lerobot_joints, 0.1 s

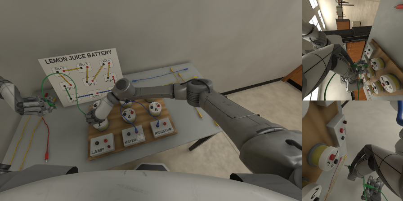R joints 66 8 -85 79 -38 41 17, 369 323 133, 2 91 -42, -100 2 0, 0, tips 18 40 123, 19 60 124, 7 48 68, -11 47 60. L joints -2 108 -36 99 -16 87 -20, 371 431 227, 37 -74 -56, 89 45 -1, 0, tips 18 -42 122, 19 -63 124, 7 -49 68, -11 -46 60. Torso joints 778. Base. Camera 128 7 617, 59 2 -81, 4 -100 0
{"right_j1.pos": 66.5, "right_j2.pos": 8.1, "right_j3.pos": -84.7, "right_j4.pos": 78.8, "right_j5.pos": -38.0, "right_j6.pos": 41.3, "right_j7.pos": 17.2, "right_grip.pos": 0, "right_thumb_x.pos": 17.9, "right_thumb_y.pos": 40.4, "right_thumb_z.pos": 122.7, "right_index_x.pos": 19.0, "right_index_y.pos": 60.4, "right_index_z.pos": 123.6, "right_middle_x.pos": 7.3, "right_middle_y.pos": 48.2, "right_middle_z.pos": 68.3, "right_ring_x.pos": -11.2, "right_ring_y.pos": 46.6, "right_ring_z.pos": 59.8, "left_j1.pos": -2.2, "left_j2.pos": 107.7, "left_j3.pos": -35.6, "left_j4.pos": 99.0, "left_j5.pos": -16.1, "left_j6.pos": 86.5, "left_j7.pos": -19.8, "left_grip.pos": 0, "left_thumb_x.pos": 18.2, "left_thumb_y.pos": -41.6, "left_thumb_z.pos": 121.9, "left_index_x.pos": 18.6, "left_index_y.pos": -63.3, "left_index_z.pos": 123.6, "left_middle_x.pos": 6.8, "left_middle_y.pos": -48.7, "left_middle_z.pos": 67.6, "left_ring_x.pos": -11.2, "left_ring_y.pos": -46.3, "left_ring_z.pos": 59.9, "t1.pos": 777.6, "forward.pos": 0.0, "left.pos": 0.0, "turn_left.pos": 0.0}

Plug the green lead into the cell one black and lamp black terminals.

{"right_j1.pos": 65.2, "right_j2.pos": 7.6, "right_j3.pos": -85.4, "right_j4.pos": 77.5, "right_j5.pos": -38.2, "right_j6.pos": 41.4, "right_j7.pos": 16.0, "right_grip.pos": 0, "right_thumb_x.pos": 17.0, "right_thumb_y.pos": 47.9, "right_thumb_z.pos": 119.2, "right_index_x.pos": 20.5, "right_index_y.pos": 53.9, "right_index_z.pos": 120.1, "right_middle_x.pos": 7.3, "right_middle_y.pos": 48.7, "right_middle_z.pos": 67.7, "right_ring_x.pos": -11.2, "right_ring_y.pos": 46.6, "right_ring_z.pos": 60.2, "left_j1.pos": -2.2, "left_j2.pos": 107.7, "left_j3.pos": -35.6, "left_j4.pos": 98.9, "left_j5.pos": -16.1, "left_j6.pos": 86.6, "left_j7.pos": -19.9, "left_grip.pos": 0, "left_thumb_x.pos": 18.2, "left_thumb_y.pos": -52.6, "left_thumb_z.pos": 117.8, "left_index_x.pos": 20.7, "left_index_y.pos": -50.9, "left_index_z.pos": 117.4, "left_middle_x.pos": 6.9, "left_middle_y.pos": -47.9, "left_middle_z.pos": 68.2, "left_ring_x.pos": -11.1, "left_ring_y.pos": -46.2, "left_ring_z.pos": 60.2, "t1.pos": 777.6, "forward.pos": -0.1, "left.pos": -0.1, "turn_left.pos": 0.0}
